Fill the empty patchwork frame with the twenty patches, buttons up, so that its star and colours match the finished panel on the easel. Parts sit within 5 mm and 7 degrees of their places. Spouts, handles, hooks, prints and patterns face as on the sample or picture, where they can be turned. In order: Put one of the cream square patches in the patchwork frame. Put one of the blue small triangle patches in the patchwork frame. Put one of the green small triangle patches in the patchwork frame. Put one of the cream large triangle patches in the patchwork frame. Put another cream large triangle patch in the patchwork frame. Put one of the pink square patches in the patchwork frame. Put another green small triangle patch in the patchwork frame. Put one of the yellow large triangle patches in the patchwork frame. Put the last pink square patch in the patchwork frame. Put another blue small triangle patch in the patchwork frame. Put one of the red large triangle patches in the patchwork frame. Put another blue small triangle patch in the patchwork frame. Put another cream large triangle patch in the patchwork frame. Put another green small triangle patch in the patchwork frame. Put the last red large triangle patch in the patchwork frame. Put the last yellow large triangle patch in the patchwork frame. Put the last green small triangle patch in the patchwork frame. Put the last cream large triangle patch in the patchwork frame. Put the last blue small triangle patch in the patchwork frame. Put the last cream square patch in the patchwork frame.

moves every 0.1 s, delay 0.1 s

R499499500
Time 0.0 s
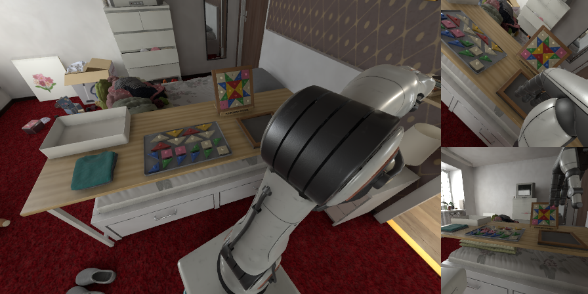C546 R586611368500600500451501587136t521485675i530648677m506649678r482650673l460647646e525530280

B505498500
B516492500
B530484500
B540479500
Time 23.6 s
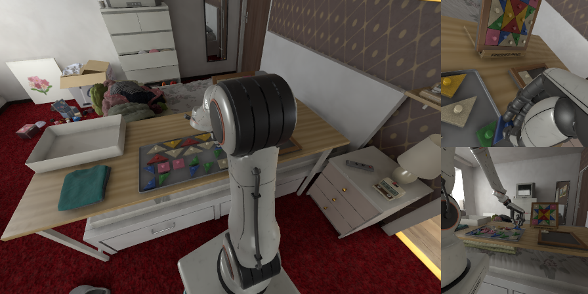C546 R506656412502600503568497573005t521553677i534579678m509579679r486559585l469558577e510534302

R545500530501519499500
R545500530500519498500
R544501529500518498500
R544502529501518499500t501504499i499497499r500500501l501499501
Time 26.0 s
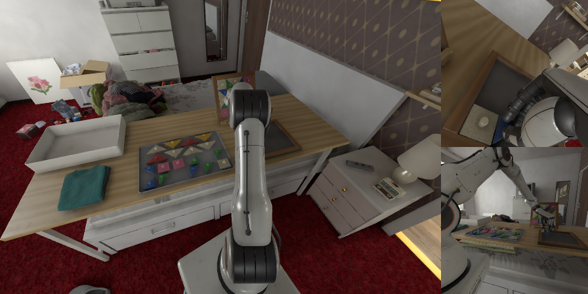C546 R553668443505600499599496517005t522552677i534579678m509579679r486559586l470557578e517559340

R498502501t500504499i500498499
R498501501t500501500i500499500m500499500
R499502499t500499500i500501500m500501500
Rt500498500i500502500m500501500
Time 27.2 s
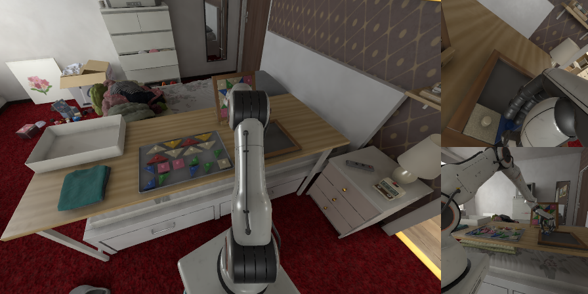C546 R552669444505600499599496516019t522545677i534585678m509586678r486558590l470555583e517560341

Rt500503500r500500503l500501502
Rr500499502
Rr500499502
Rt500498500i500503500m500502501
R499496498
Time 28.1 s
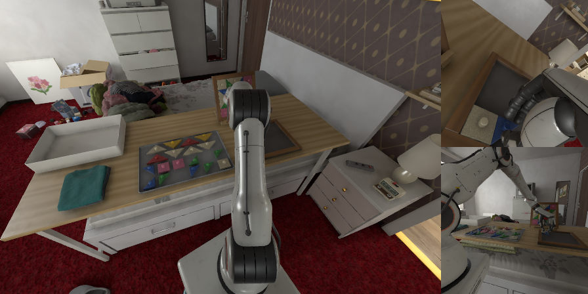C546 R551663443505600500599496516021t521545677i534588678m509588678r486557594l470556585e517557338

R482483484500504500500
R474489477500506500500
R468494471500508500500
R462498467499509500500
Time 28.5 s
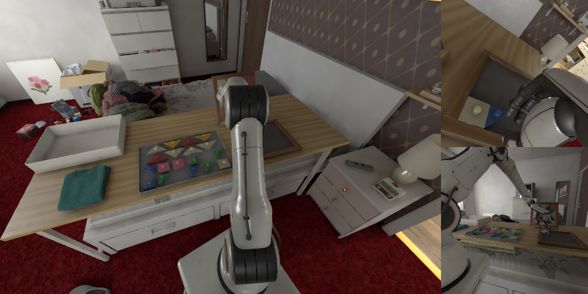C546 R540658434505600500600495507021t521545677i534588678m509588678r486557594l470556585e512552333

R461499465499509500500
R460500464499509500500
R461500464499510500500
R461500465499510501500
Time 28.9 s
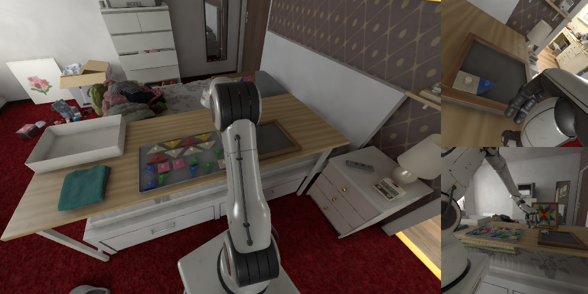C546 R523658419506600500600494493021t521545677i534588678m509588678r486557594l470556585e506548327

R461500466499509501500
R460500465499509501500
R461501465499510501500
R462503465499510501500
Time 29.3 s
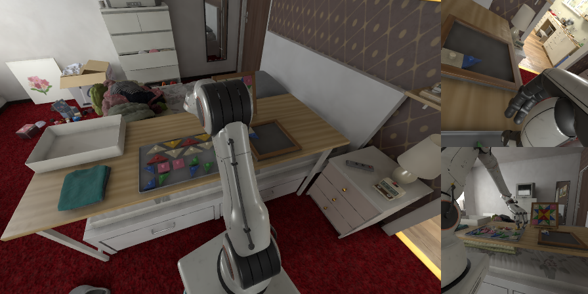C546 R506658405505600500598495479021t521545677i534588678m509588678r486557594l470556585e500546322

R462505465499509501500
R463507466499509501500
R466508470499509501500
R473509476499508501500
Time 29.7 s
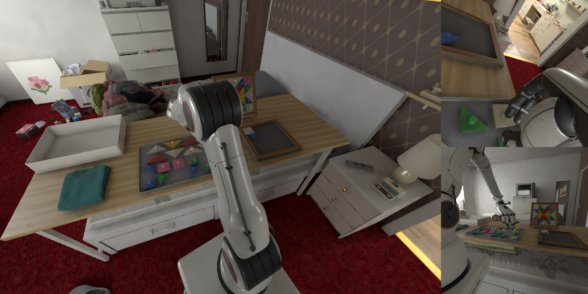C546 R490661391505600499594495466021t521545677i534588678m509588678r486557594l470556585e494545319

R481508482499507501500
R489505489
R495503495499502501500
hold
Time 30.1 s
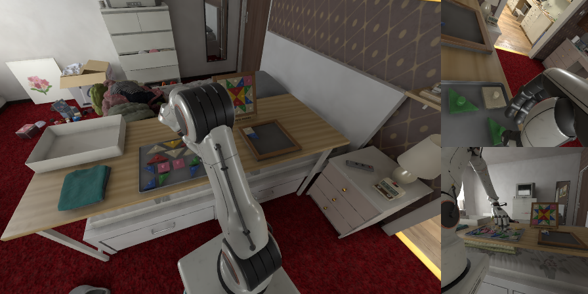C546 R484664386505600499591495459021t521545677i534588678m509588678r486557594l470556585e491546319

R501501499500501501500
hold
R501499499
hold
R500501500
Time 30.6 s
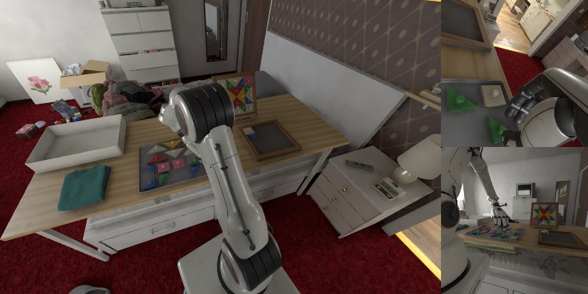C546 R484664386504600499591496459021t521545677i534588678m509588678r486557594l470556585e492546319

R500503501
R501505502
R501507502
R500508501
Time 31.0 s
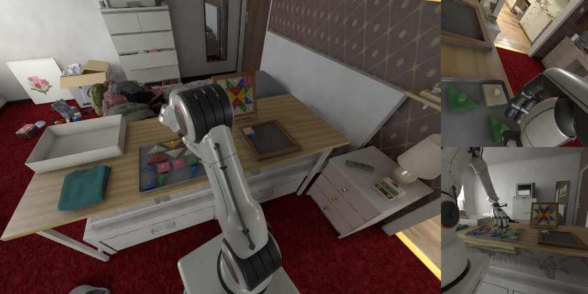C546 R484666387504600498591496459021t521545677i534588678m509588678r486557594l470556585e491548321

R500508500t500502500i500498500m500498500
R501507500
R501506499
R501504499
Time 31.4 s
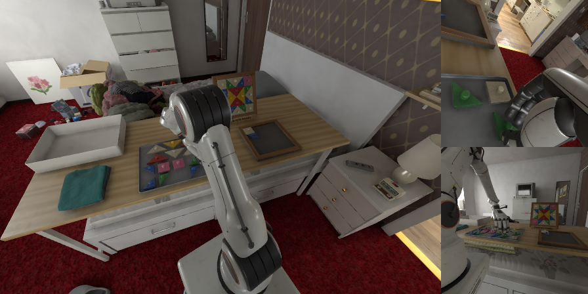C546 R484670387504600498591495459018t522547677i534586678m509586678r486557594l470556585e490549322

R500502499
hold
hold
Rt500504499i500497500m500498500
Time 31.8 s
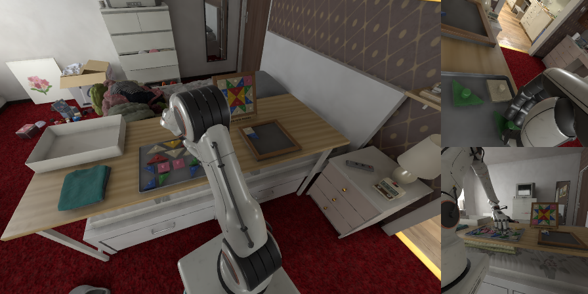C546 R483671387504600499591496459017t522547677i534586678m509586678r486557594l470556585e490549322

Rt500506500i500494500m500495500
hold
Rt500504500i500494500m500495500
Rt500506500i500494500m500499500
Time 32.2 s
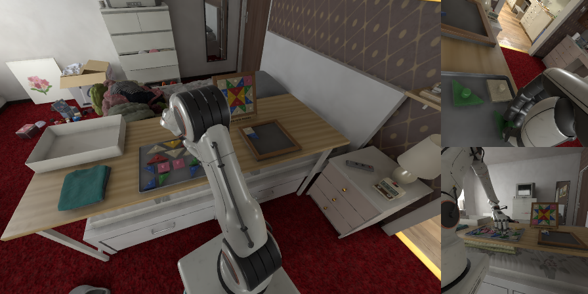C546 R483671387504600499591496459008t522552677i534581678m509582678r486557594l470556585e490549322

Rt500502500i500498500
Rt500505498i499498499m500498499r500500499l501500499
Rt500507497i498497498m500496498r500500496l501500496
Rt500505498i499498499m500497499
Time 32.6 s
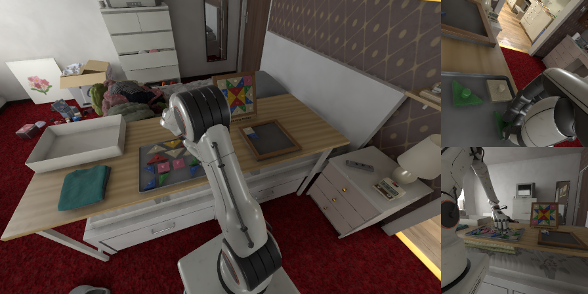C546 R483671387504600499591496459006t522553677i534579679m509581678r486557593l470556584e490549322

Rt500506499i499496499m500496499r500500496l500500496
Rr500500496l500501497
Rl500501497
Rr499501497l500501497
